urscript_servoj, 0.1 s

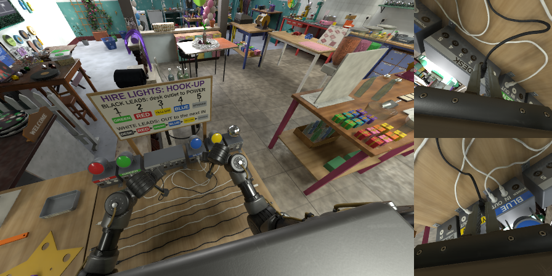R joints 12 -2 -13 107 -39 -93 67, 520 -119 119, 43 5 -90, 23 96 17, 10. L joints 5 10 -18 117 -35 -84 87, 488 155 118, 55 -8 -83, -39 85 -34, 10. Torso joints 934. Base. Camera 127 -17 767, 65 -14 -75, -21 -98 0
servoj([0.2040, -0.0330, -0.2290, 1.8602, -0.6778, -1.6289, 1.1740]) # right
rq_move(231) # right
servoj([0.0822, 0.1710, -0.3134, 2.0387, -0.6149, -1.4604, 1.5113]) # left
rq_move(231) # left
set_torso([0.934])
set_base([0.000, 0.000, 0.0000])

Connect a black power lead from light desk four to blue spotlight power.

servoj([0.2213, -0.1085, -0.1928, 1.8027, -0.7314, -1.6049, 1.0401]) # right
rq_move(255) # right
servoj([0.0944, 0.0179, -0.1823, 1.9696, -0.7792, -1.4294, 1.3599]) # left
rq_move(254) # left
set_base([0.000, 0.000, -0.0001])
